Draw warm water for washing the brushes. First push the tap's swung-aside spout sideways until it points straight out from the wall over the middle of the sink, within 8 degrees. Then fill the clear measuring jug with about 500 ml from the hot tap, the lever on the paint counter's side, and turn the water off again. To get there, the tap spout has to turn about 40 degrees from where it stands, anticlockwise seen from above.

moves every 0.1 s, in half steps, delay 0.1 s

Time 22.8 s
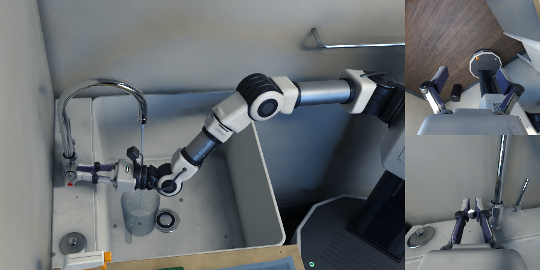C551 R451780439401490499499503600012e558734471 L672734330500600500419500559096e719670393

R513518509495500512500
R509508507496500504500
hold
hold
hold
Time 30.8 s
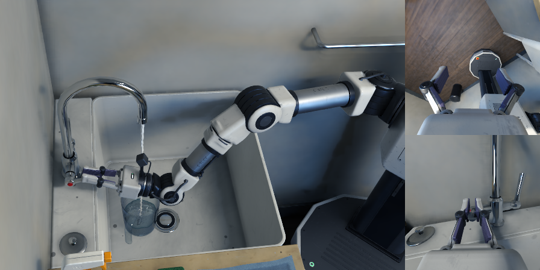C551 R454783439402478500498507600012e558741468 L672734330500600500419500559096e719670393

R492484505505500480500
R482474503508500473500
R472466502510502469500
R466470502512502465500
R462474503511500463500
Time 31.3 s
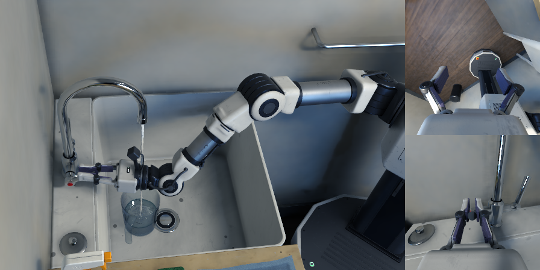C551 R451779439400498500500502600012e558732472 L673734330500600500419500559096e719670393

R460482503512500465500
R458486503510498467500
R464492503508498473500
R468496502507498479500 L500498504
R474498504503498490500
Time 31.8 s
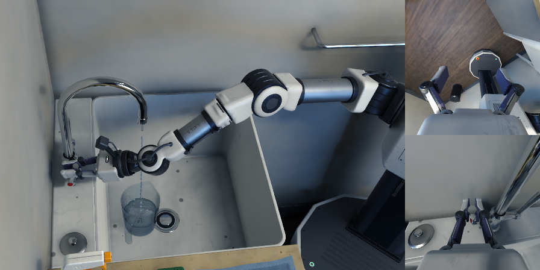C551 R442775437405530501499492600012e559730471 L672734329500600500419500559096e719670393

R478498504
R484498505498498504500
hold
L498498502
R493498509
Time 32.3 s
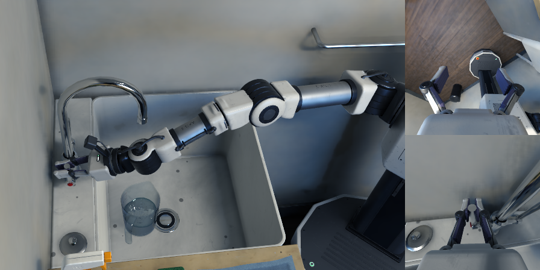C551 R438775437406535501497489599012e558736469 L673734330500600500419500559096e719670393

R493498509496500502538
hold
hold
hold
R514490501
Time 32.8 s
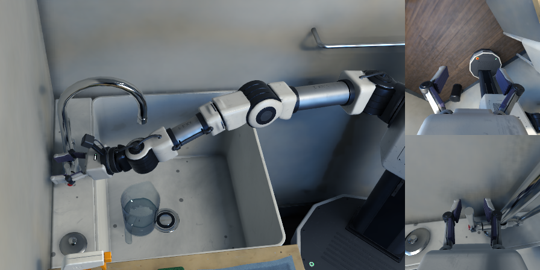C551 R436776438406535501497491600050e558738470 L671734330501600500419500559096e719670393

R532486502
R554482502
R578474496
R591470487
R597466477
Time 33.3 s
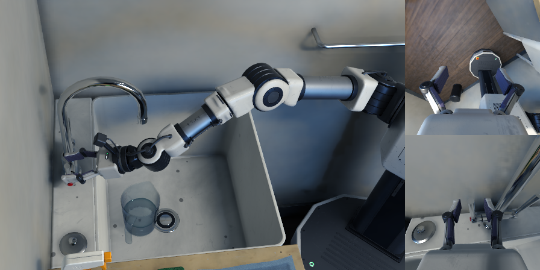C551 R446772437406534500497491600050e560723474 L672734330500600500419500559096e719670393

R592468471
R576474472
R555482480
R531488490
hold
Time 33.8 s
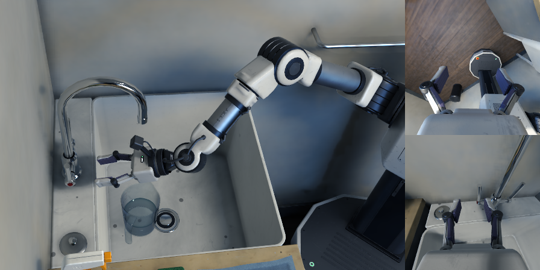C551 R466766431406534500497491600050e567706476 L672734330500600500419500559096e719670393

hold
hold
hold
hold
hold
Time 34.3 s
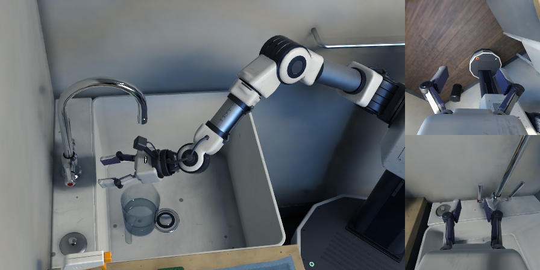C551 R467765430406534500497491600050e568705476 L672734330500600500419500559096e719670393

hold
hold
hold
hold
hold
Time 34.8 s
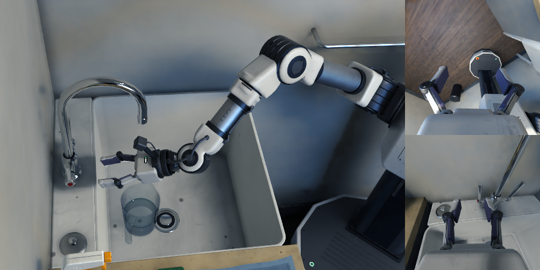C551 R467765430406534500497491600050e568705476 L672734330500600500419500559096e719670393

hold
hold
hold
hold
hold
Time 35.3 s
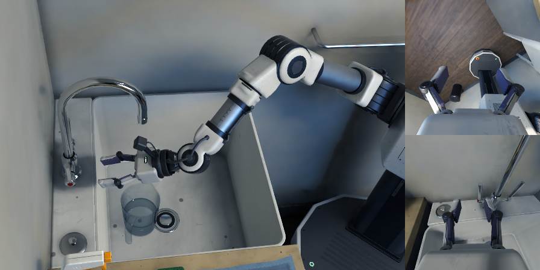C551 R467765430406534500497491600050e568705476 L672734330500600500419500559096e719670393

done
